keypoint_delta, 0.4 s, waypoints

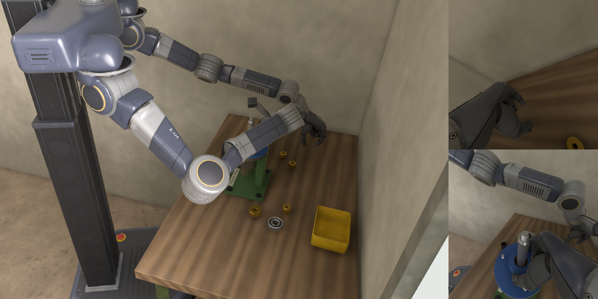R 100 646 953, -48 86 15, 29 0 96, 33, tips 15 14 124, 15 81 125, 7 44 69, -10 40 61, -21 40 55. L 345 743 1091, 0 100 0, -99 0 -12, 21, tips 15 -21 124, 15 -73 126, 6 -43 74, -10 -40 66, -21 -39 59. Base. Camera 821, 1 58 81, 100 -2 0

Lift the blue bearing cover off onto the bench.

R500498500504499514496499486t502530493i503470493m500500495r500501496l500500497 L500500500496500499504500500t500501500i500500500m500499500r500500500l500500500 B500500500
